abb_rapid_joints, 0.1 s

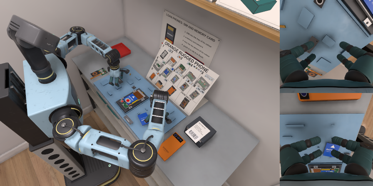R joints 95 53 -103 106 -90 80 41, 465 -215 73, 0 0 -100, -98 -20 0, 21, tips 19 -19 109, 19 19 109, -19 19 109, -19 -19 109. L joints 76 55 -85 125 -103 89 -60, 385 170 63, 3 1 -100, -64 -77 -3, 58, tips 19 38 120, 19 -36 121, -19 -36 120, -19 36 120. Torso joints 649. Base. Camera 175 -588 900, 28 56 -78, 90 -44 1
T_ROB_R: MoveAbsJ [94.6,52.5,-103.0,105.5,-89.7,80.3,40.8], vmax, fine, tool0;
T_ROB_R: g_MoveTo 21.4;
T_ROB_R: Set_thumb [18.6,-18.7,108.8];
T_ROB_R: Set_index [18.6,18.9,109.2];
T_ROB_R: Set_middle [-18.6,18.7,108.8];
T_ROB_R: Set_ring [-18.6,-18.8,109.2];
T_ROB_L: MoveAbsJ [75.7,54.9,-85.3,125.2,-102.6,88.9,-59.9], vmax, fine, tool0;
T_ROB_L: g_MoveTo 57.7;
T_ROB_L: Set_thumb [18.6,37.7,120.2];
T_ROB_L: Set_index [18.6,-36.1,120.7];
T_ROB_L: Set_middle [-18.6,-36.0,120.5];
T_ROB_L: Set_ring [-18.6,36.1,120.5];
Set_torso [648.6];
Set_base [0.0,0.0,0.0];

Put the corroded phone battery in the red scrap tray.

T_ROB_R: MoveAbsJ [94.6,52.6,-103.0,105.6,-89.6,80.2,40.8], vmax, fine, tool0;
T_ROB_R: g_MoveTo 21.9;
T_ROB_R: Set_thumb [18.6,-18.8,108.8];
T_ROB_R: Set_index [18.6,18.9,109.1];
T_ROB_R: Set_middle [-18.6,18.6,108.9];
T_ROB_R: Set_ring [-18.6,-18.8,109.1];
T_ROB_L: MoveAbsJ [77.0,38.6,-86.1,116.0,-102.2,90.1,-71.9], vmax, fine, tool0;
T_ROB_L: g_MoveTo 59.9;
T_ROB_L: Set_thumb [18.6,38.6,120.4];
T_ROB_L: Set_index [18.6,-37.8,121.0];
T_ROB_L: Set_middle [-18.6,-38.0,120.8];
T_ROB_L: Set_ring [-18.6,38.0,120.8];
Set_base [-0.2,-0.1,0.0];
